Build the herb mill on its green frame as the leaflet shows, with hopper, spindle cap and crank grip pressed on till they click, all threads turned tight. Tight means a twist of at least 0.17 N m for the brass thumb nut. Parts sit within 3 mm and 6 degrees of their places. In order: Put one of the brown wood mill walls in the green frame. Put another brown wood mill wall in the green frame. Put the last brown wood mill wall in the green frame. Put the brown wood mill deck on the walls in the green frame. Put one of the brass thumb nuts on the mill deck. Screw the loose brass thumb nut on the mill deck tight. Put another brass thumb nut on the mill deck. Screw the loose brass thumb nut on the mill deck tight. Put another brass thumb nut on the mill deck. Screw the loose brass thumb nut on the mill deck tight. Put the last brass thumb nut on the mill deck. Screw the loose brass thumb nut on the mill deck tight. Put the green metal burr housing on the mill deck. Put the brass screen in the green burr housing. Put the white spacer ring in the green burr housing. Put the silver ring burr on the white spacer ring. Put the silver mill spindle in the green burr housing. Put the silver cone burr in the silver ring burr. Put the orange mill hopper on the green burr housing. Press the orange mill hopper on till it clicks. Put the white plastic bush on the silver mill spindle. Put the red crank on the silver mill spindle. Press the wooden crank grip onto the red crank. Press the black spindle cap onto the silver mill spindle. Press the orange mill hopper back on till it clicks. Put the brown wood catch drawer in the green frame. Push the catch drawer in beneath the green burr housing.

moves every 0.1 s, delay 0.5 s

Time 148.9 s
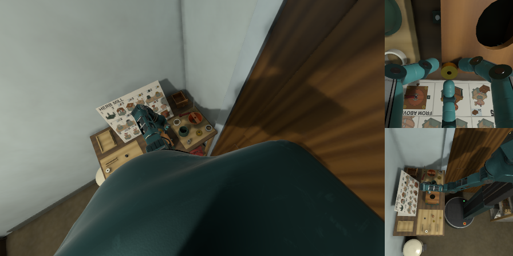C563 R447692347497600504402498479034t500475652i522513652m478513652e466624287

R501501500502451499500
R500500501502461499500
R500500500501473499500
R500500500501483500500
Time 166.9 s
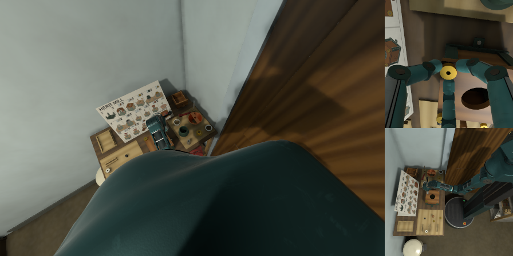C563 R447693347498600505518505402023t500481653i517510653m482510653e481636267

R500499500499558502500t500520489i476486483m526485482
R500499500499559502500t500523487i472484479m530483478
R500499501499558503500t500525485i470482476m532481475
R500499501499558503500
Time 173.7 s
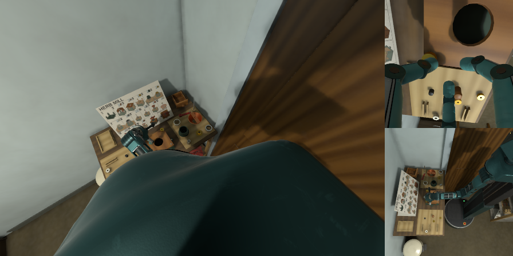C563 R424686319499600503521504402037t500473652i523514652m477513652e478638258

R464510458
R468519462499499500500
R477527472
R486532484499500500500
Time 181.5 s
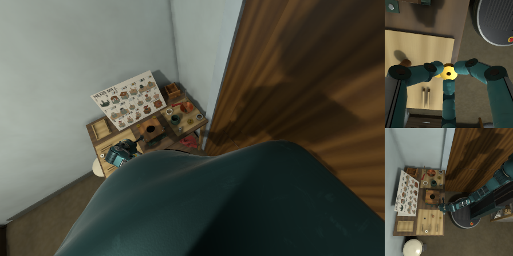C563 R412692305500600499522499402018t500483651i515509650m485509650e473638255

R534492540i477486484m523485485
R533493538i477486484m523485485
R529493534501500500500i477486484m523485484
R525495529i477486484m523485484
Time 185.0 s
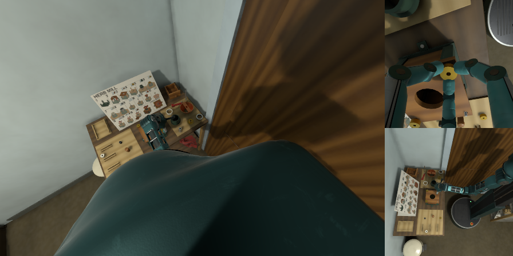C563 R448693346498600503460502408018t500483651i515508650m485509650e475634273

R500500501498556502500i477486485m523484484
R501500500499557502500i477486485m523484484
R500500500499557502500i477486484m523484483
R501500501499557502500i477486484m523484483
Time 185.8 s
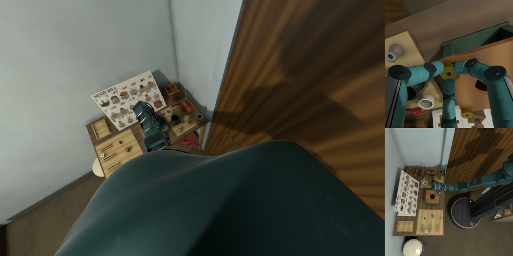C563 R447693346498600504406497534018t500483651i515509650m485509651e463618295

R501500501499557503500i477485484m523484483
R501500500500557502500i477485484m523484483
R501500500500557502500i477485484m523484484
R501500500500558503500i477485484m522484484
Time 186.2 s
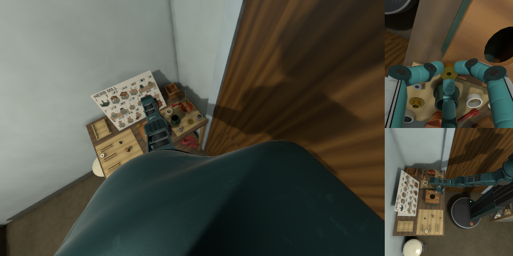C563 R448693346499600504468496595018t500483651i515509650m485509650e468610304

R501500500500558503500i477485484m522484484
R501500500501557502500i477485484m522484484
R501500500501557502500i477485484m522484484
R501500500501558502500i477485484m522484484
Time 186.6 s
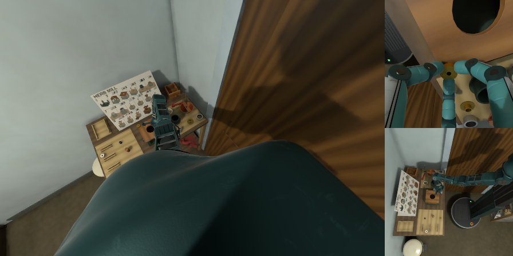C563 R448693346499600503537497593018t500483651i515509651m485508650e474617300

R501500500501558502500i477485484m522484484
R501500500501558502500i477485484m522484484
R501500500501556502500i477485484m522484484
R500500500501547501500i477485484m522484484
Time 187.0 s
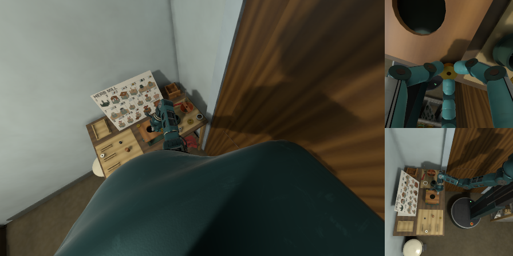C563 R448693346499600502596500528018t500483651i515509651m485508650e482630284

R500500500502534501500i477485484m522484484
R500500501502519500500i477485484m522484484
Ri477485484m522484484
Ri477485484m522484484
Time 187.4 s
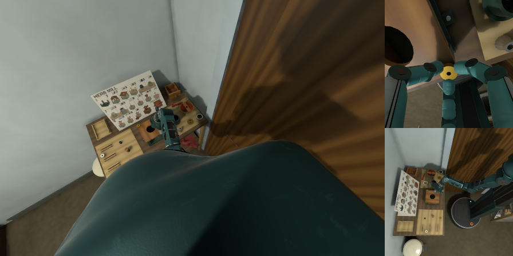C563 R448693346498600502586502450018t500482651i515509651m485508650e483635272

R501499501501500500500i477485484m522484484
Ri477485484m522484484
Ri477485484m522484484
Rt500514493i482488489m517488489
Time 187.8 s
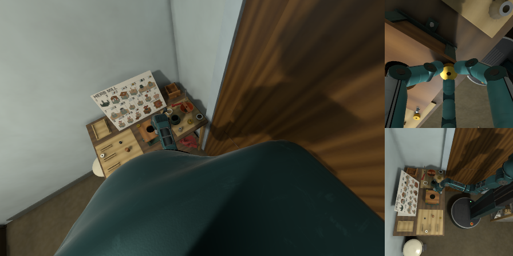C563 R447693346498600503559503420018t500483651i515509651m485508650e483636269

R500500500t500505498i494496497m506495497
R501500500500499500500t500499500i501500500m499500500
R500500500500498500500t500499500
R500499500500496500500t500499500i501501500m499501500
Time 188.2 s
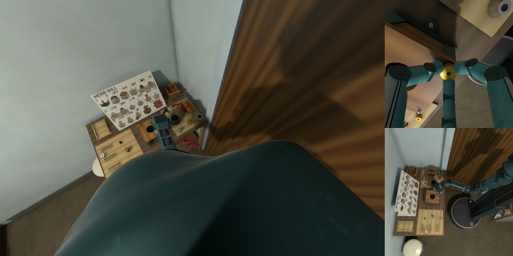C563 R448693346498600503559504419018t500482651i515509651m485509650e483636269

R500499500500489499500t500498500i502501500m499501500
R501500500500479499500m498501500
R501500500500464499500
R500500500500450499500
R500499501501443498500
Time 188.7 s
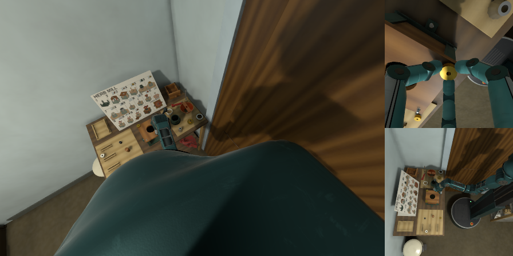C563 R448693346498600503561504421023t500480651i517510651m483510651e483636269

R500500501501442498500
R500500501501442498500t500499500i501501500
R499500501500441499500m499500500
R499499501500441498500t500498500i502501500m498501500
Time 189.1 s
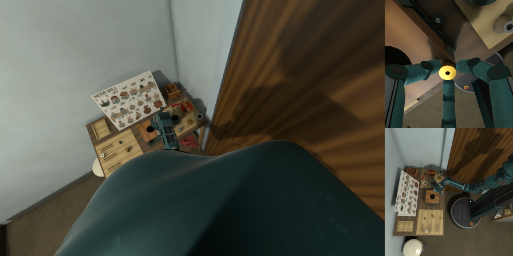C563 R448693346499600503590502456026t500478651i518511651m482511651e483635274

R500499501500442498500i502501501m498501501
R500500500500442498500t500498501i502501501m498501501
R499500500500442498500t500498501i502501501m498501501
R499499500501442497500
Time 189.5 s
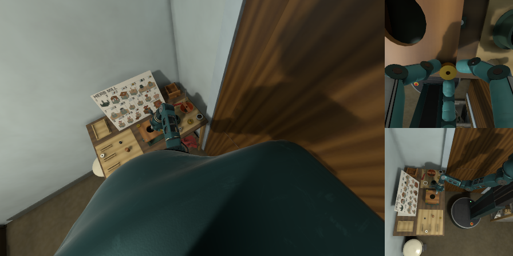C563 R448693346499600504593500536028t500477651i519511651m481511651e481628287

R499499500501442497500
R499499499501442498500
R499499499500442498500
R500500500501442497500
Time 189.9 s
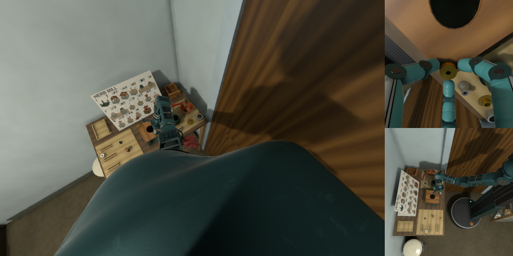C563 R448693346498600504546498589032t500475652i521512652m479512652e477620297

R500500501501442497500
R500501500501442498500
R499500499501442498500
R499500499502442498500
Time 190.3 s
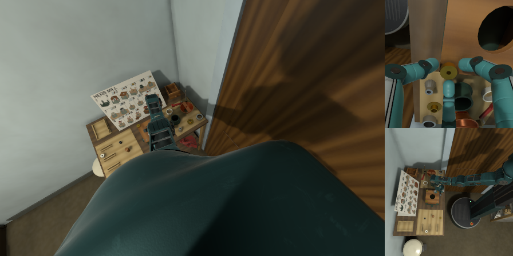C563 R448693346498600504467496594034t500475652i522512652m478512652e468610304

R500500499502442498500
R500501499502442498500
R500501499502441498500
R500500500501442498500
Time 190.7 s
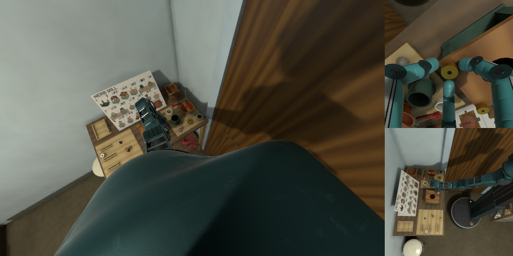C563 R448693346498600503405497531034t500475652i522513652m478512652e464617295

R500500500501442498500
R500500500501442498500
R501501499502444499500
R501500500502451499500
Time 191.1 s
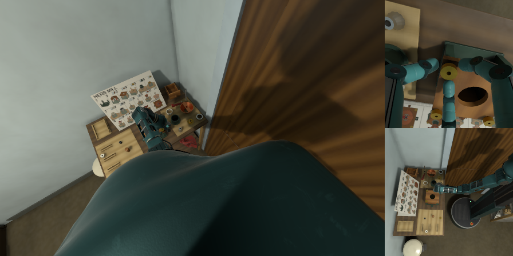C563 R448693346498600503408500460034t500475652i522513652m478512652e467626284

R501500500501461500500
R500500500501473500500
R500500500500483500500
R500501500500492500500
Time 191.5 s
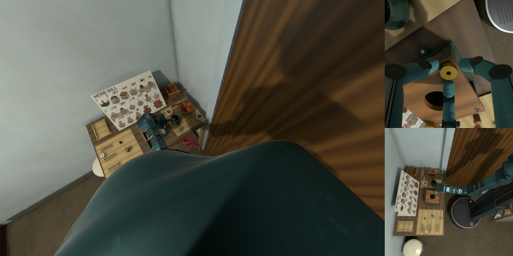C563 R448693346500600502466502406034t500475652i522513652m478512652e475634273

hold
hold
R500500499500500500500
Rt500503500i498499500m501499500
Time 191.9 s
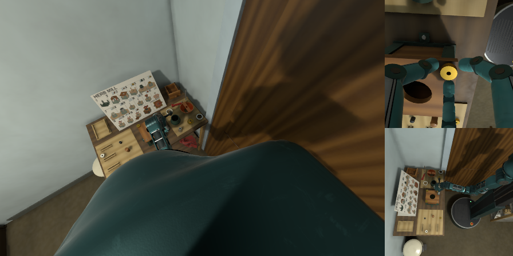C563 R448692346499600504516504401034t500475652i522513652m478512652e480636268

R500500500500501500500t500505500i496498500m506496500
R500500500500502500500t500505500m508495500
R500500500500503500500t500505500i496498500m504498500
R500500500500506500500t500505500i496498500m499500500
R500500501500513501500t500501500i496498500
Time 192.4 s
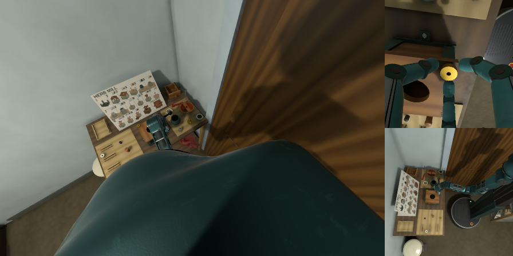C563 R448693346499600504520504402034t500475652i522513652m478512652e481636268

R500500500499522501500t500505498i495497498m508496497
R500500499499535501500t500512493i485492491m517490491
R500500499499547501500t500517491i480489487m523487487
R500500500499554501500t500517491i480489487
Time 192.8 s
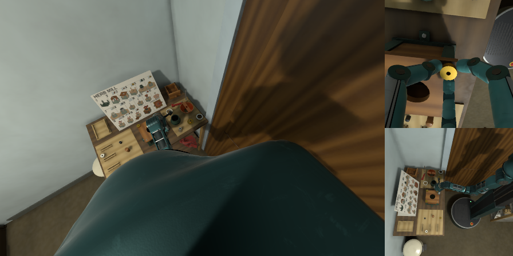C563 R448693346499600504517504402023t500480653i517510652m483510653e481636268

R500500500499555502500t500520489i477487484m526485483
R500499500499555502500t500522488i474485482m529483480
R500499500499555502500t500523486i473484480m530483478
R499499501499555501500
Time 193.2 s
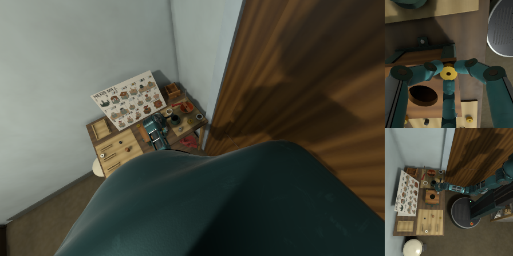C563 R447693346498600503488503401020t500482652i515509652m484509652e478636269

R500499501499555501500t500523487
R500499501499555502500
R500499501499555502500
R500499501499555502500
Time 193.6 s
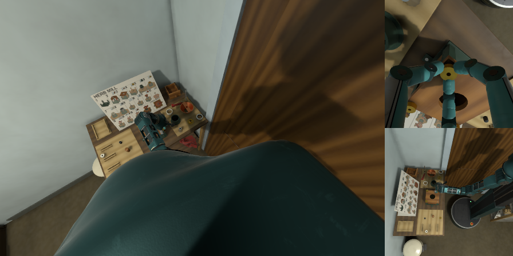C563 R448693346498600503417500444018t500483651i514508651m484509652e469629281

R500499501499555503500
R500499501499555503500
R501499501499556503500
R501499501499555503500
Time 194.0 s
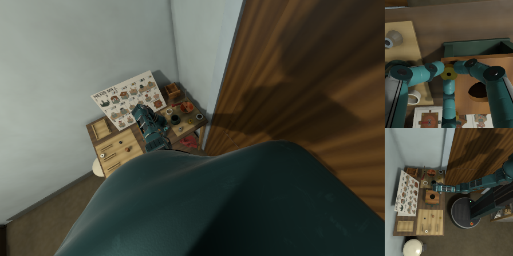C563 R448693346499600504402498518018t500483651i515508651m484509652e464618294

R501499501499555503500
R501499501500555503500
R501499501500556503500
R501499501500556503500
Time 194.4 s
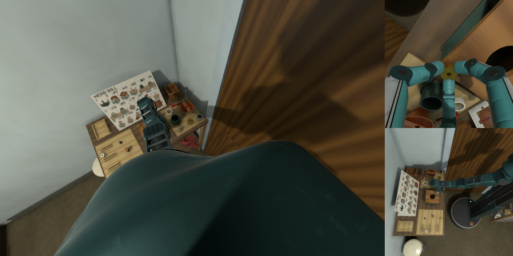C563 R448693346499600504442497582018t500484651i515508651m485509652e465610303

R501499501500556504500
R501499501501556503500
R501499500501556503500
R501499500501556503500
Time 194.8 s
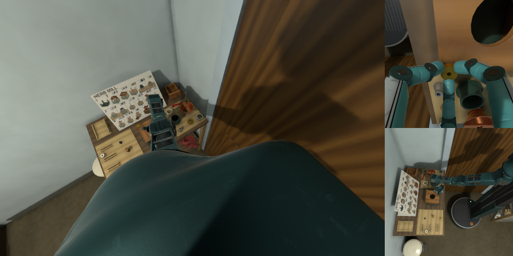C563 R448693346500600503506497600018t500483651i515509651m485509652e471612303

R501499500501556503500
R501499500501556503500
R501499500501556503500
R501499499501555502500
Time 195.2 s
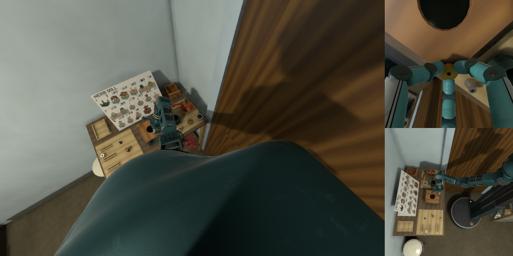C563 R448693346500600503581498559018t500483651i515509651m485509652e480626290

R501498499501554502500
R501498500502546502500
R501498500502535502500
R500498500502519501500
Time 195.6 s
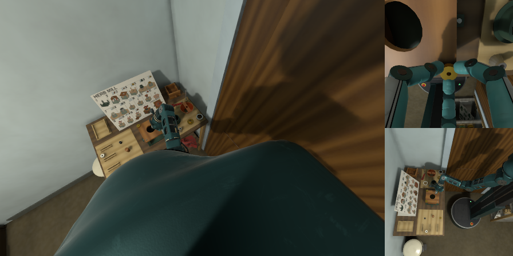C563 R448693346500600502600500495018t500483651i515508651m485509651e483632280

Ri473483480
R500498500501501500500i473483480
Rt500521489i476484483m527485482
Rt500516492i482487488m521488487
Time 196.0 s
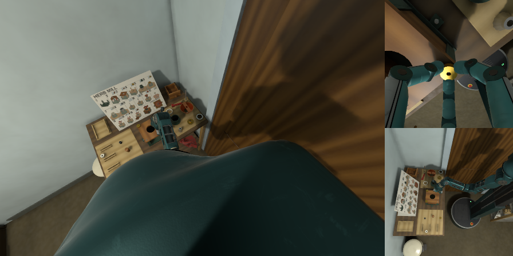C563 R448693346499600502572502430018t500483651i515508651m485509651e483636270

Ri481487488
Ri481487488
R500498500i481487488
R500497500i481487488
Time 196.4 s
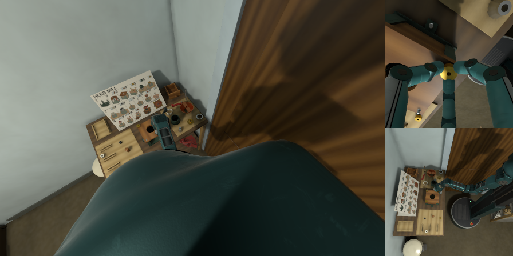C563 R448693346499600503559503419018t500483652i515508651m485509652e483636268

Ri481487488
Ri481487488
Rt500519490i478485485m524486484
Rt500518491i480486486m523487485
Rt500509496i489492494m512493494
Rt500499500i500500501m500500501
R500497499500499500500i501500500m499500500
R500498499500498500500t500499499i501501499m499500499
R500500500500493500500t500498500i501501499m499501499
R501500500500485499500t500498500i502501500m498501500
R501500499500471499500t500495500i504503500m496502500
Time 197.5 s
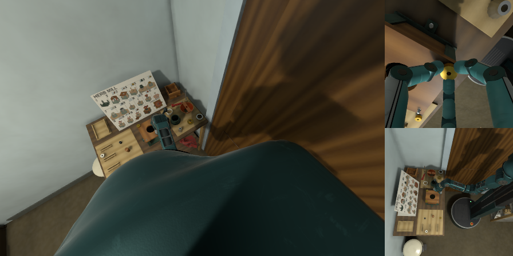C563 R448693346499600503559503419019t500482652i515509652m485509652e483636268

R501501499500456498500m496502500
R500501500501446498500t500497500
R500500501501442499500
R500500501500441499500
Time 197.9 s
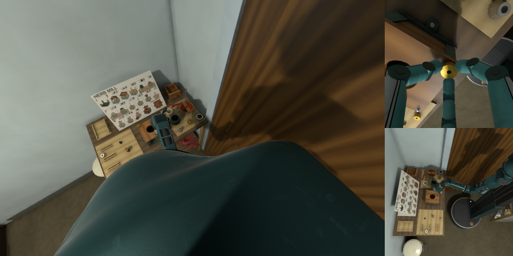C563 R447692346498600503564504423024t500480652i518510652m482510652e483636269

R500499501500442498500
R499499501501442498500
R500500500500442498500t500499500
R500500500500442498500
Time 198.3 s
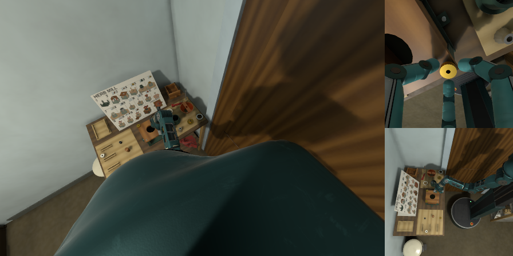C563 R448692346499600503594502466033t500475652i521512652m479512652e483634275

R499499500500442497500
R499499500501442497500
R499499500501442498500
R500500500500442498500
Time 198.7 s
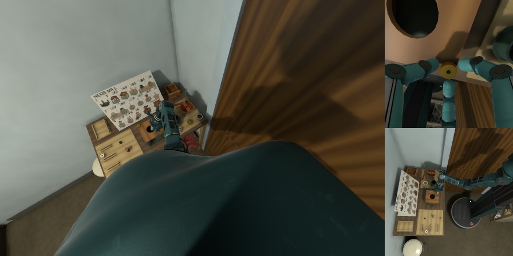C563 R448692346498600504584499555034t500475652i522513652m478513652e479625292

R500500500500442497500
R499500500501442497500
R499500500501442498500
R499500499501442498500
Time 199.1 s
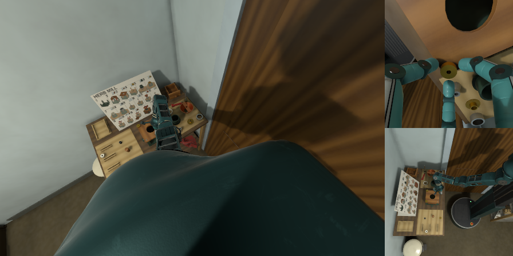C563 R448692346499600504527496596034t500474652i522513652m478513652e473616300

R499500499502441498500
R500500499502442498500
R500500500502442497500
R500500500502442498500
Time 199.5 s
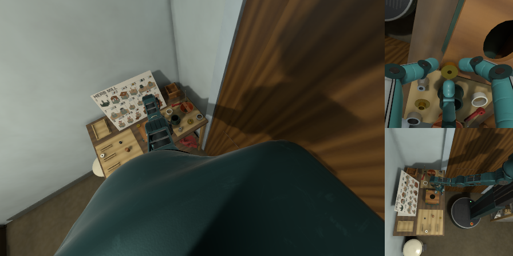C563 R448692346498600503448496586034t500474652i522513652m478513652e465610304

R500501499501442498500
R501501499501442498500
R500500499502442498500
R500500499502442498500
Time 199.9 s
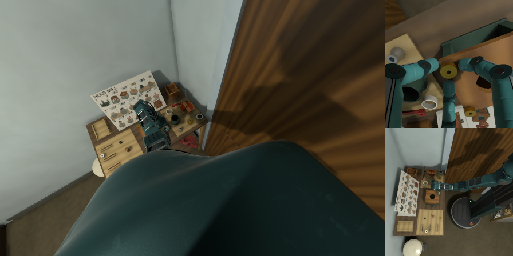C563 R448692346498600503402497520034t500474652i522513652m478513652e464619293

R500500499501442498500
R501500500501447499500
R500500501501456500500
R500500501501467500500
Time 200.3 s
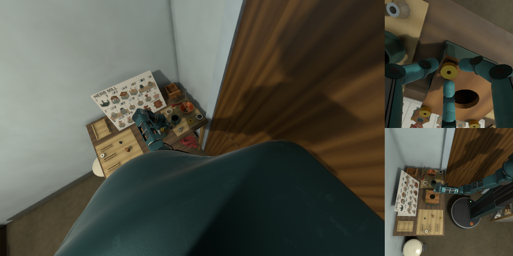C563 R448692346499600503425501434034t500474652i522513652m478513652e472631276

R500500501501478500500
R501501500501487500500
hold
R500500499500499500500
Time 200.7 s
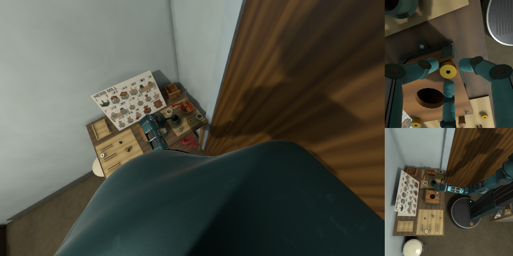C563 R448692346499600503492503400034t500474652i522513652m478513652e479636269

hold
hold
hold
hold
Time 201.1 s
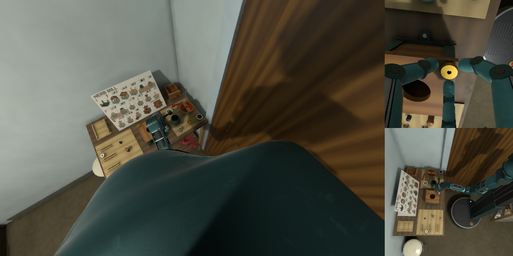C563 R448692346499600504520504402034t500474652i522513652m478513652e481636267

R500501500
hold
R500501500
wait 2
R500500500500501500500t500502500i499499500m502499500
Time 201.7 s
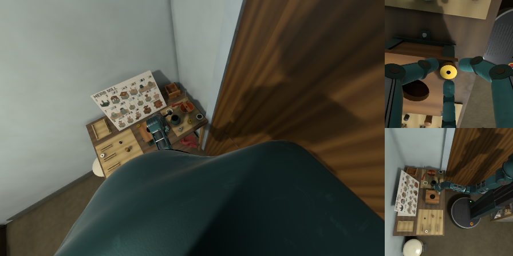C563 R448692346499600504520504402034t500474652i522513652m478513652e481636267

R500501500500502500500t500507500i494496500m507496500
R500501500500503500500t500502500i498499499m502499499
R500500500500506500500t500509496i487493494m512493494
R500500500499513500500t500503500i497499500m503498500
R500500500499522501500t500499502i504502502m497502502
R500500500499535501500t500506498i492495496m509495496
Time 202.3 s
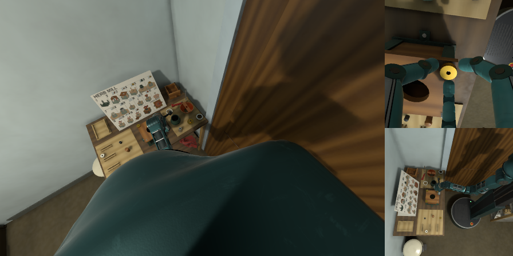C563 R448693346499600504519504402029t500477652i520512652m480511652e481636267

R500501500499547501500t500515492i480489488m521488487
R500500501500554501500t500522487i474485482m526485481
R500499501500555502500m526485481
R500499501499555502500
